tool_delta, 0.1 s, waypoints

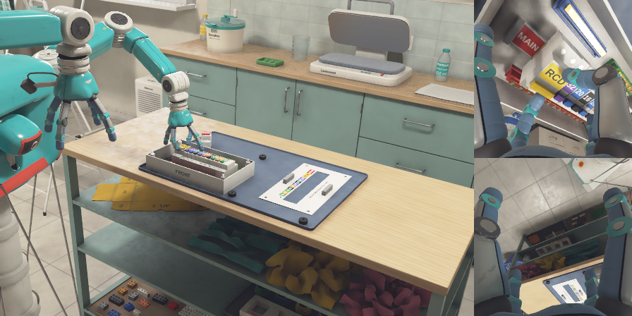R -309 389 985, 0 100 0, 25 0 97, 126, tips 0 -73 123, 72 0 123, 0 72 123, -72 0 123. L -157 671 1604, 12 99 -5, 56 -2 83, 32, tips 0 22 120, 80 0 120, 0 -23 122, -77 0 121. Base. Camera 756, 1 40 91, 100 -4 0

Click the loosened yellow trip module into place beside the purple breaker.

R499500500 L502503515502500500485t500467476i496500502m500544459r501500500 B500500500
